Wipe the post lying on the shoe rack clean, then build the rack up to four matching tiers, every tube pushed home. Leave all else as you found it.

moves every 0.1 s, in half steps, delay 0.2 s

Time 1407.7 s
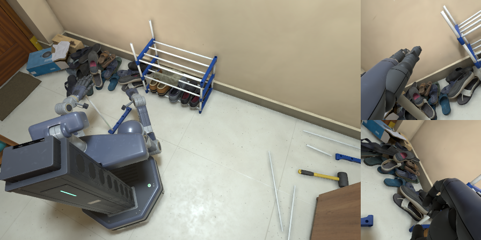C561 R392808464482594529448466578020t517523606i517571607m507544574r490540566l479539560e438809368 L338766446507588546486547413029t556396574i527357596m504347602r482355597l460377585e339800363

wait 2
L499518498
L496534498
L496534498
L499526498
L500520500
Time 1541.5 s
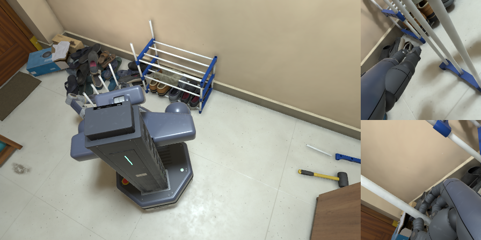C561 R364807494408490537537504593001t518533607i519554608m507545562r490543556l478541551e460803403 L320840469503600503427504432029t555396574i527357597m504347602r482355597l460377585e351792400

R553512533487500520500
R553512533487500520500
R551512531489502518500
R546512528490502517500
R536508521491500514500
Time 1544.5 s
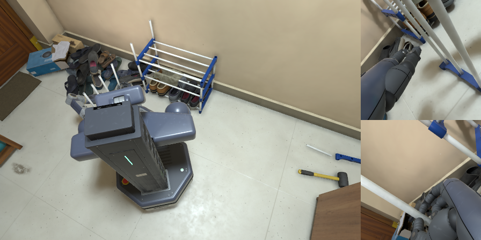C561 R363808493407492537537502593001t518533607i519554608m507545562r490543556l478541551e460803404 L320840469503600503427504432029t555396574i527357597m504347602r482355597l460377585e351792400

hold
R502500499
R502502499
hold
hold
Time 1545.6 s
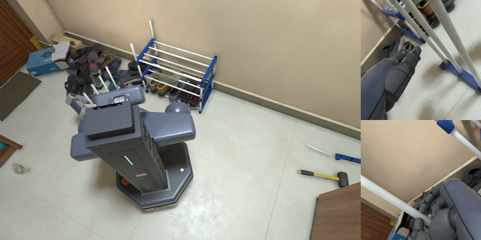C561 R360809491407494537537499593001t518533607i519554608m507545562r490543556l478541551e458802404 L320840469503600503427504432029t555396574i527357597m504347602r482355597l460377585e351792400

Rt500504498i501494496 L493470488509494496500
Rt500499500i500501500 L487452477516488491500
Rt500497500i500502500 L484436469520482487500
Rt500496500i500503500 L483424465523480487500
Rt500495501i500503499 L482420463525480486500
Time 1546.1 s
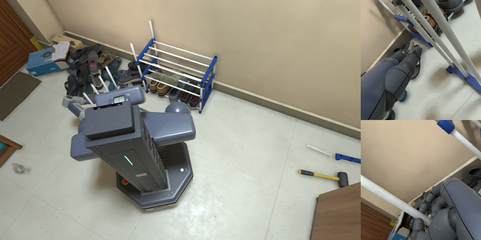C561 R359809491407494537537499593003t518532607i519556608m507545562r490543556l478541551e458802404 L318832466507599512432514428029t555396574i527357597m504347602r482355597l460377585e352794398

R504498499t499490499i498515499m500499505r500498504l500499502 L482420463525480483500
R508498497t499492500m500498507r500499504l501498505 L482420463525480483500
R521500491t499496499i498510500m500498508r500498507l500499504 L482420463526478485500
R535500486m500500506 L482422463526478485500
R547500482m500501505r500500504l500500502 L482420463525480483500
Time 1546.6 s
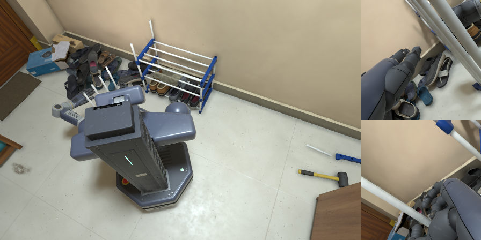C561 R361810490407494537537499593020t517522607i517570607m507543568r490542559l478540554e458803403 L313810457515591538451540423029t555396574i527357597m504347602r482355597l460377585e355798392

R551498481502500499500r500500502 L482422463525480483500e502498506
R549494488505498494500r500500502 L482422463525480486500
R543488500509494486500l501500502 L485422466525480486500
R537482512513492478500r500500502 L487424472524478485500
R533478520514490472500 L492428483520476483500
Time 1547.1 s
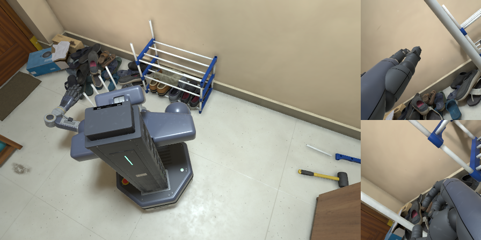C561 R373809487407497536536495593020t517522607i517571608m507543574r490541564l478540557e468808395 L308788448517577562474564428029t555396574i527357597m504347602r482355597l460377585e356799392

R533476523514490469500l500500501 L500430497514474482500
R534476522516490468500l500499501 L507434510508472481500
R539480518516492468500 L512438519506472481500
R543484517515492466500 L513440523506472481500
R546486515515492466500 L513438523504470482500
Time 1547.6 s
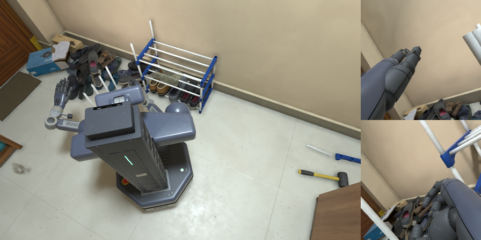C561 R383805492406520528523474594020t517522607i517571608m506544574r490541566l478539559e473809394 L307769447512565575503576435029t555396574i527357597m504347602r482355597l460377585e360800393

R551488514515494466500 L513438523503470480500
R554490512515494466500 L515438524503470480500
R558492511512494466500 L518442524504470482500e527486529
R562496508512494466500 L535454526499472486500
R563498507512496466500 L553468527493476490500
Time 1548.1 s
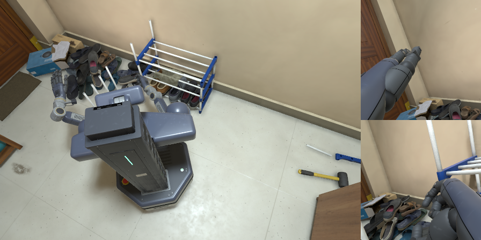C561 R397803496415546527505456590020t517522607i517571608m506544574r490541566l478539560e475809393 L310752454501561579535574442029t555396574i527357597m504347602r482355597l460377585e366799398

R566498505511496464500 L575486529486480498500
R571500501508496464500 L590500530481482504500
R574502499508496464500 L599508531478482504500
R578502496508496464500 L601510531476482505500
R581504494505498464500 L601512531476484505500
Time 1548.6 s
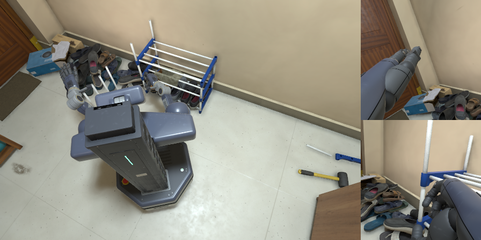C561 R416804498434569529485450585020t517522607i517571608m506544574r490541566l478539560e478810392 L329748462488570571550566444029t555396574i527357597m504347602r482355597l460377585e378798401

R583504490502498463500 L601512531476484505500
R586504485501498462500 L601512531476482505500
R590506480499498463500 L600510532476482505500
R587506476498498464500 L597510532476484505500
R583504477497498467500 L587510532476486505500
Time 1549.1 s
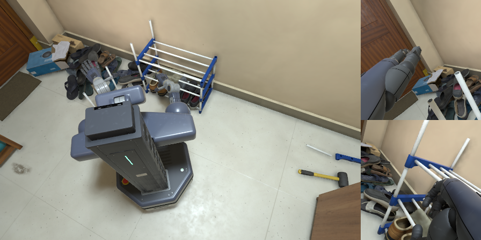C561 R440806495461587531466455583020t517522607i517571608m506544574r490541566l478539560e480810391 L357752470475582551557555439029t555396574i527357597m504347602r482355597l460377585e393797401

R565502483498498474500 L561510534482488506500
R544502489498500481500 L529510538488492504500
R521500494 L493512540493496500500
L467510543e494490515
R499498498 L455510544
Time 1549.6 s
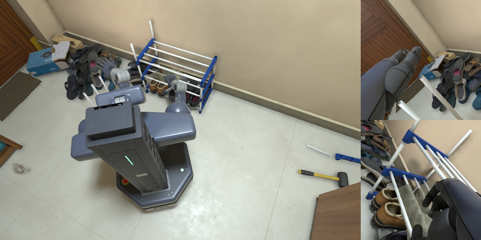C561 R459808490483594529456466583020t517522607i517571608m506544574r490541566l478539560e482810391 L373755480466588534562548437029t555396574i527357597m504347602r482355597l460377585e402790407

L454510545
L454508542
L459508539
L469506529
L480502517
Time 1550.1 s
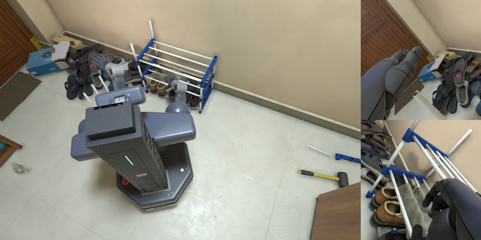C561 R459808490483594529456466583020t517522607i517571608m506544574r490541566l478539560e482810391 L361758492467588532562547437029t555396574i527357597m504347602r482355597l460377585e398787411

L490500507
hold
L499500498
hold
hold
hold
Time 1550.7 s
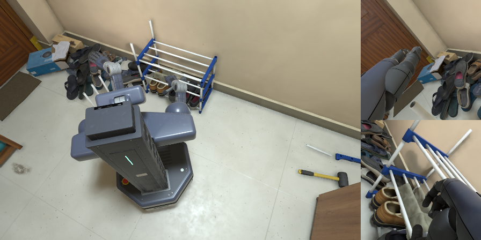C561 R459808490483594529456466583020t517522607i517571608m506544574r490541566l478539560e482810391 L357759496467588533562547437029t555396574i527357597m504347602r482355597l460377585e396786413

L499514498
L499532498
L497544500
L499546498
L499536498
L499522498
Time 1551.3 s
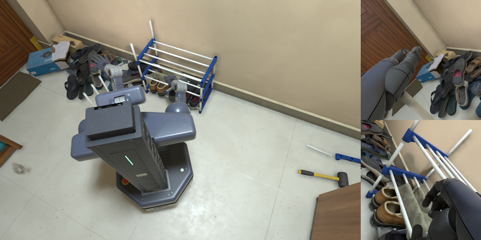C561 R459808490483594529456466583020t517522607i517571608m506544574r490541566l478539560e482810391 L357766496467588533562547437029t555396574i527357597m504347602r482355597l460377585e395790409

L500516500
L500514500
L500514500
L500518500
L500524500
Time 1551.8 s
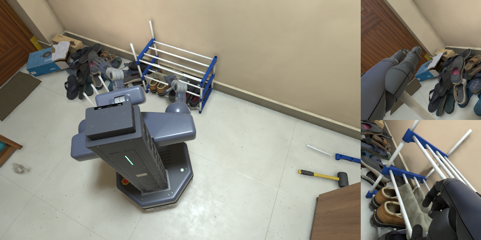C561 R459808490483594529456466583020t517522607i517571608m506544574r490541566l478539560e482810391 L357772496467588534562547437029t555396574i527357597m504347602r482355597l460377585e394793406

L498530501
L498538501
R500500500499500498500 L497546500
L497550500
R498500501 L497554502
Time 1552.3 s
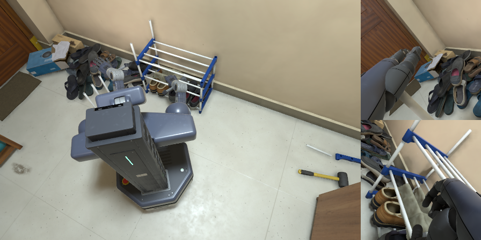C561 R459808490483594529456466583020t517522607i517571608m506544574r490541566l478539560e482810391 L358772496467588535562548438029t555396574i527357597m504347602r482355597l460377585e394793405

L497558502
L496560501
hold
hold
L493540500
L492522499
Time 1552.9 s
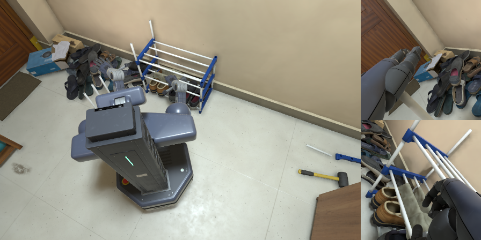C561 R459807490483594529456466583020t517522607i517571608m506544574r490541566l478539560e482810391 L358772496467588535562548438029t555396574i527357597m504347602r482355597l460377585e394794405

L493508500
L494496499
L498494497
L499496498
L500502500
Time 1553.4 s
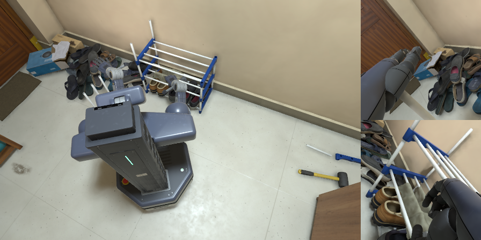C561 R459808490484594529456467583020t517522607i517571608m506544574r490541566l478539560e482810391 L357771496467589532563546437029t555396574i527357597m504347602r482355597l460377585e394792407

L499510498
L499514498
L500520500
L498528501
L498536501
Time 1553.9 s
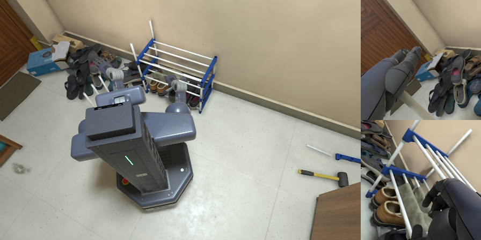C561 R459807490483594529456467583020t517522607i517571608m506544574r490541566l478539560e482810391 L357772496466588534562548438029t555396574i527357597m504347602r482355597l460377585e394793406

L498542501
L497548500
L496552501
L496556501
L494560502
L494562502
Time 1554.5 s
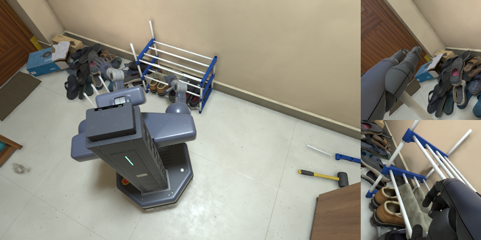C561 R459807490483594529456466583020t517522607i517571608m506544574r490541566l478539560e482810391 L358772496467588535562548438029t555396574i527357597m504347602r482355597l460377585e394794405

L494562502
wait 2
L493542500
L492522499
L492506499
L496492498
L499474498
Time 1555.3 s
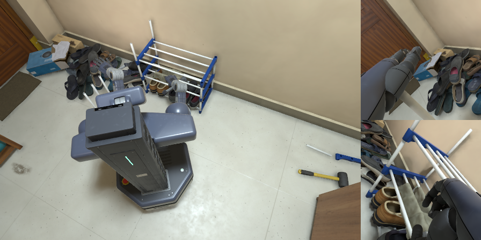C561 R459808490483594529456467583020t517522607i517571608m506544574r490541566l478539560e482810391 L358772496468589533562546437029t555396574i527357597m504347602r482355597l460377585e394793406

L499458498
L499470498
L499490498
hold
hold
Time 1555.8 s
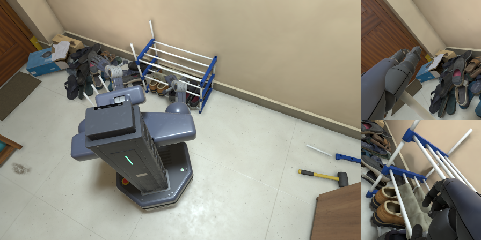C561 R459807490484594529456467583020t517522607i517571608m506544574r490541566l478539560e482810391 L357766496467588533562547437029t555396574i527357597m504347602r482355597l460377585e394790409

hold
hold
L500500497
L500502497
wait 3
L498510501
L498520501
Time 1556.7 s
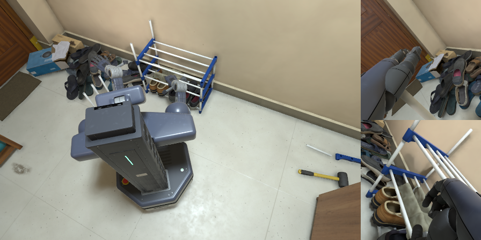C561 R459808490484594529456467583020t517522607i517571608m506544574r490541566l478539560e482810391 L357766496467588533562547437029t555396574i527357597m504347602r482355597l460377585e394790409

L498524501
L500522500
L499516498
L499514498
L500514500
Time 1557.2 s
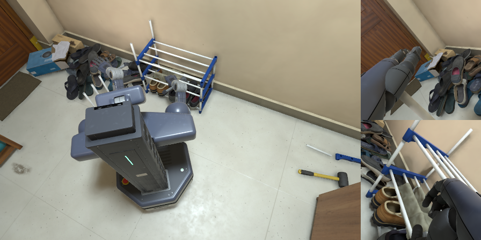C561 R459808490484594529456467583020t517522607i517571608m506544574r490541566l478539560e482810391 L357771496467588533562547437029t555396574i527357597m504347602r482355597l460377585e394792407

L500520500
L499528498
L499536498
L498542501
L497548502
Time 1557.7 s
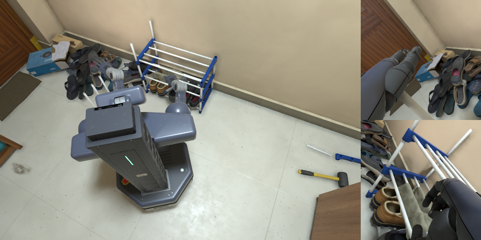C561 R459807490483594529456467583020t517522607i517571608m506544574r490541566l478539560e482810391 L357772496467588534562548438029t555396574i527357597m504347602r482355597l460377585e393793405

L496554501
L496556501
L496560501
L496562501
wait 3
L493542500
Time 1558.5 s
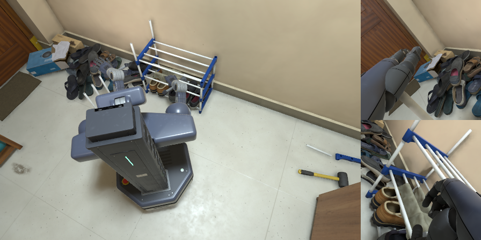C561 R459807490483594529456466583020t517522607i517571608m506544574r490541566l478539560e482810391 L358772496467588535562548438029t555396574i527357597m504347602r482355597l460377585e394794405

L492522499e503506490
L492508499500498503500
L496492498
L499474498
L500460497
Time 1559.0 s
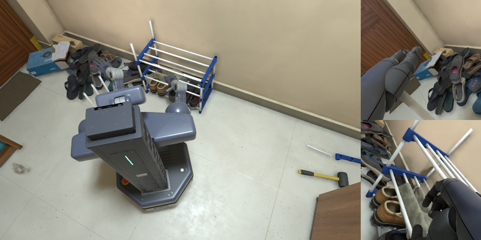C561 R459808490484594529456467583020t517522607i517571608m506544574r490541566l478539560e482810391 L357772496468589532563546437029t555396574i527357597m504347602r482355597l460377585e395792406

L500470497
hold
L500498500
hold
L500500500
L500510500
L500522500
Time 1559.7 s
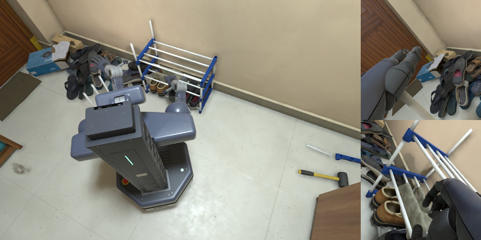C561 R459808490484594529456467583020t517522607i517571608m506544574r490541566l478539560e482810391 L357766496466588533562547438029t555396574i527357597m504347602r482355597l460377585e395790409

L502524499
L500522497
L499516498
L500514500
L500514500
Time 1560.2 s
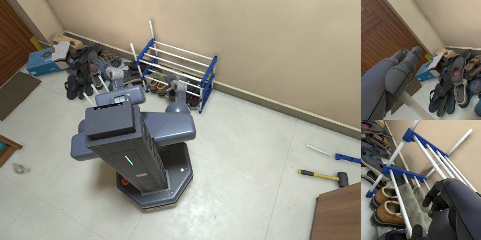C561 R459808490484594529456467583020t517522607i517571608m506544574r490541566l478539560e482810391 L357771496466588533562547438029t555396574i527357597m504347602r482355597l460377585e394792406

L500520500
L500526500
L498534501
L498542501
L497548502
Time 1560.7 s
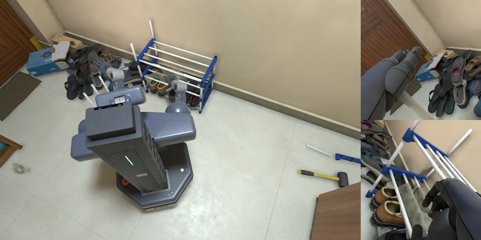C561 R459807490483594529456467583020t517522607i517571608m506544574r490541566l478539560e482810391 L357772496466588535562548438029t555396574i527357597m504347602r482355597l460377585e394793405

L497552502
L496556501
L496560501
L496562501
hold
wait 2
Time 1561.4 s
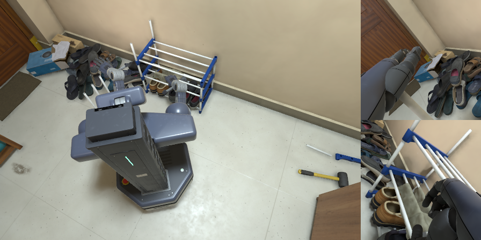C561 R459807490483594529456466583020t517522607i517571608m506544574r490541566l478539560e482810391 L358772496467588535562548438029t555396574i527357597m504347602r482355597l460377585e394793405

L492542499
L490522497
L492506499
L494492499
L497474500
L499460498
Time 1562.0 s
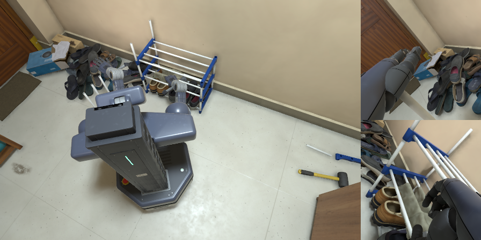C561 R459808490483594529456467583020t517522607i517571608m506544574r490541566l478539560e482810391 L358771496468589532563546437029t555396574i527357597m504347602r482355597l460377585e394792406

L500470497
hold
L499498498
hold
L499502498
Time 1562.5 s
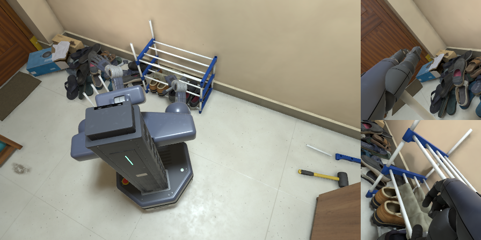C561 R459808490484594529456467583020t517522607i517571608m506544574r490541566l478539560e482810391 L357766496466588533562547438029t555396574i527357597m504347602r482355597l460377585e395790409

L500512500
L500520500
L500524500
L500522500
L500516500
L499514498
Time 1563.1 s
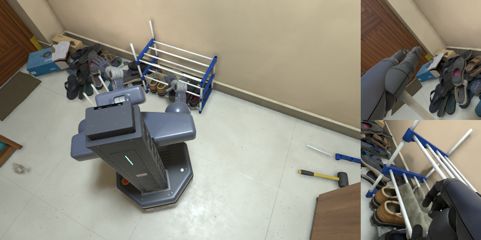C561 R459808490484594529456467583020t517522607i517571608m506544574r490541566l478539560e482810391 L357769496466588533562547438029t555396574i527357597m504347602r482355597l460377585e394792407

L499514498
L497520500
L498528501
L497536500
L496542501
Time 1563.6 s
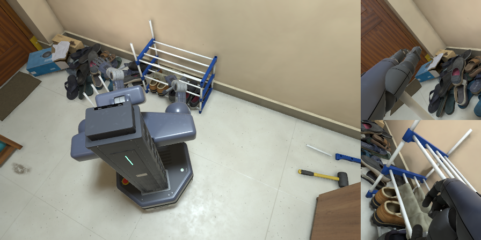C561 R459807490483594529456467583020t517522607i517571608m506544574r490541566l478539560e482810391 L357771496466588534562548438029t555396574i527357597m504347602r482355597l460377585e394793405

L496548501
L496552501
L496550501
L497552502
L496554501
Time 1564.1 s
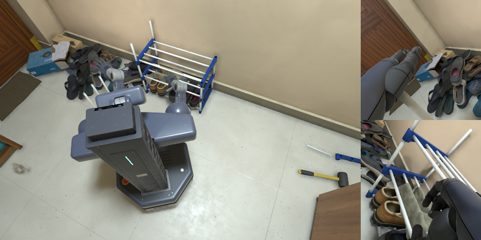C561 R459808490483594529456467583020t517522607i517571608m506544574r490541566l478539560e482810391 L357773496467588535562548438029t555396574i527357597m504347602r482355597l460377585e394794405

hold
L494554502
hold
hold
hold
hold
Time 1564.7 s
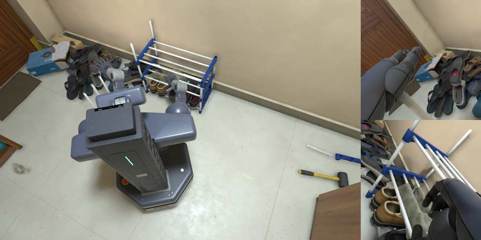C561 R459807490483594529456466583020t517522607i517571608m506544574r490541566l478539560e482810391 L358772496467588535562548438029t555396574i527357597m504347602r482355597l460377585e394794405

L493544498
L493528498
L494514499
L496502498
L498500497
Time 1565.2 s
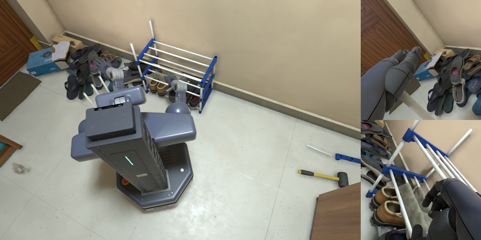C561 R459808490483594529456467583020t517522607i517571608m506544574r490541566l478539560e482810391 L358772496468589533563546437029t555396574i527357597m504347602r482355597l460377585e394793406

L499502498
L499508498
L499514498
L498520501
L498526501
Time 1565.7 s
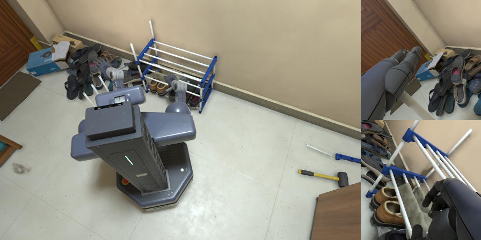C561 R459807490483594529456467583020t517522607i517571608m506544574r490541566l478539560e482810391 L357771496467588533562547438029t555396574i527357597m504347602r482355597l460377585e394793406

L497534500
L497542500
L496548501
L496554501
L494558502
